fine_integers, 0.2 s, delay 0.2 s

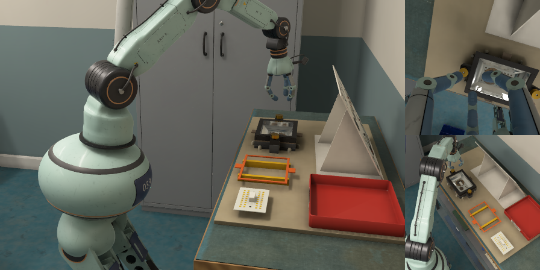R 450 464 158, 15 12 -98, -23 -96 -15, 40, tips 0 -28 146, 24 14 147, -24 14 147. Base. Camera 509 -1284 617, -19 92 -33, 98 20 1
44967,46404,15806,-29768,3662,-2066,3981,0,-2818,14637,2401,1396,14668,-2397,1403,14667,0,0,0

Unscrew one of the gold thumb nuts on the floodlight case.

43528,49610,11108,-30529,6704,-175,3966,0,-2861,14684,2414,1357,14695,-2412,1359,14695,-26,17,2
